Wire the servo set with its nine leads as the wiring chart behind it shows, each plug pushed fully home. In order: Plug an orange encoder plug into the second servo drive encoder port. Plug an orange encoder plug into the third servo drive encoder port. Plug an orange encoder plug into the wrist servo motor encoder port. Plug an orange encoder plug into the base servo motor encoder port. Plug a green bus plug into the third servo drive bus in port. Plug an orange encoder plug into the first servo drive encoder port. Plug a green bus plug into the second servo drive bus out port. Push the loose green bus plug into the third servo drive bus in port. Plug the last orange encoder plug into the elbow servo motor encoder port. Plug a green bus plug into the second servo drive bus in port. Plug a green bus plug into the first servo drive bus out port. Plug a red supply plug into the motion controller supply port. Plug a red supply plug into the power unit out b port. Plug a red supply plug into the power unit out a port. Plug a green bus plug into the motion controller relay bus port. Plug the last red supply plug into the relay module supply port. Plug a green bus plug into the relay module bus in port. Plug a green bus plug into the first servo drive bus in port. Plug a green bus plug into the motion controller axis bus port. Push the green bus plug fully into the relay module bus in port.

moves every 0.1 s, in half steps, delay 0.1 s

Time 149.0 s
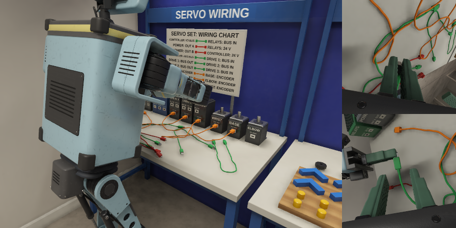C520 R457594574484562577555570455032e534566490 L455612598555570455554429455007e363545586

R475548551503500499500e456518517
R485540539e467512512
R495524522
hold
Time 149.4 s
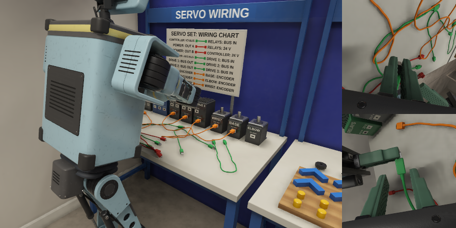C520 R451603584484561577555571455032e523570495 L455612598555570455554429455007e363545586

hold
hold
hold
R500500500
R498506506
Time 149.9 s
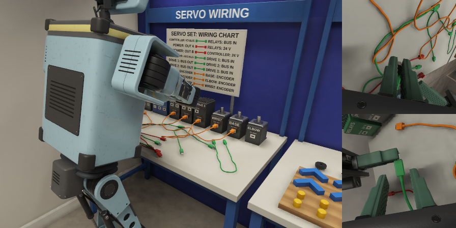C520 R452604584484561577555570455032e522570495 L455612598555570455554429455007e363545586

R494516517
R489524526
R489526528
R489526528
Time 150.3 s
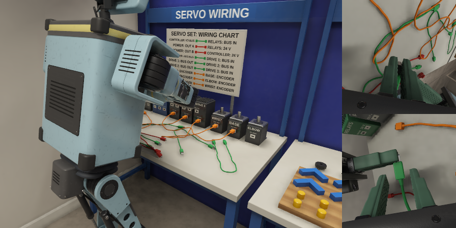C520 R450607588484561577555570455032e519571496 L455612598555570455554429455007e363545586

R490524524502500501500
R494518517
R498508508
hold
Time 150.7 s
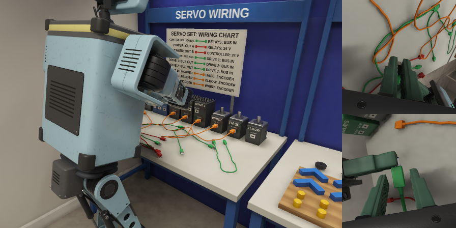C520 R448612593484561578555571456032e513573497 L455612598555570455554429455007e363545586

R500500500
R500500500500500500468
hold
hold
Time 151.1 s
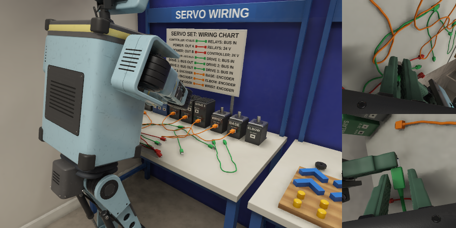C520 R448612593484561578555571456019e513573497 L455612598555570455554429455007e363545586

hold
hold
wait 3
L500500500500500500519
hold
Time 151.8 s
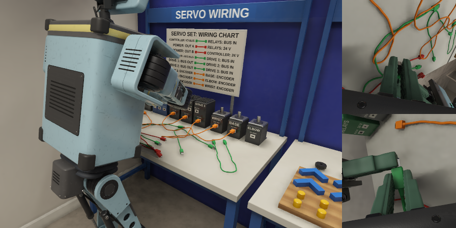C520 R448612593484561578555571456015e513573497 L455612598555570455554429455008e363545586

hold
hold
L496492507
L487476521
L478462535
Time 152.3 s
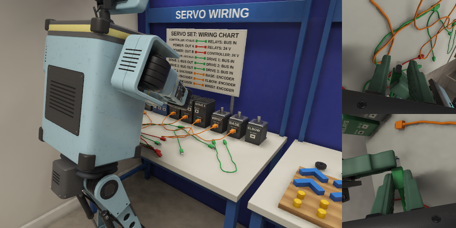C520 R448612593484561578555571456015e513573497 L454612598555570455554429455026e362545586

L472454541
L465446543
L459440541
L459446535
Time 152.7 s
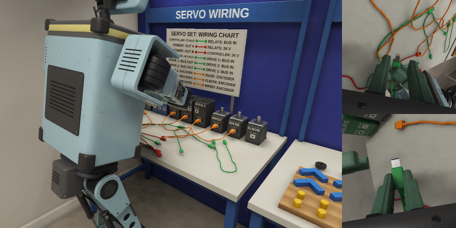C520 R448612593484561578555571456015e513573497 L448602607555570455554429455026e360542585

L468456527
L480474517
L493490508
hold
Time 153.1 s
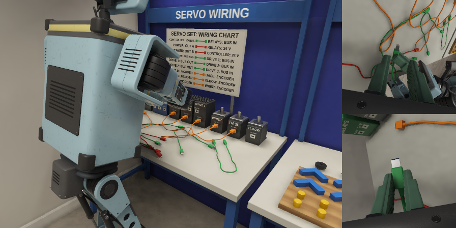C520 R448612593484561578555571456015e513573497 L441592613555570455554429455026e357539584

hold
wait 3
L501500498
hold
hold
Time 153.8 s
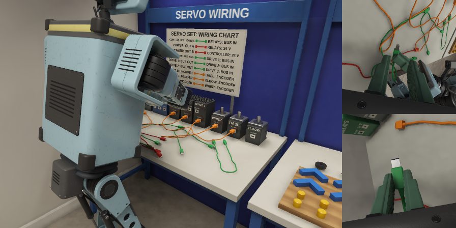C520 R448612593484561578555571456015e513573497 L441592613555570455554429455026e357539584

hold
R501500496 B501501500
R501500492 B503502500
R502502488e511498497 B504504500
R503502484 B506507500
